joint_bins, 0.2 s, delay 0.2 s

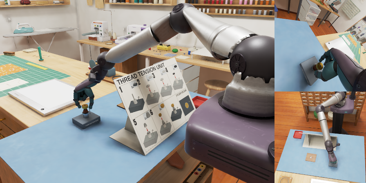R joints 32 79 51 66 -51 25 -15, 723 3 90, -2 -1 -100, 87 50 -2, 22, tips 15 21 124, 15 72 125, 6 44 74, -10 40 66, -22 39 60. Torso joints 853. Base. Camera -49 541 546, 60 -70 -39, -76 -65 -1

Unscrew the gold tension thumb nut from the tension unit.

80 118 63 133 149 118 197 58 128 128 128 128 128 128 128 128 128 128 128 128 128 128 128 128 128 128 128
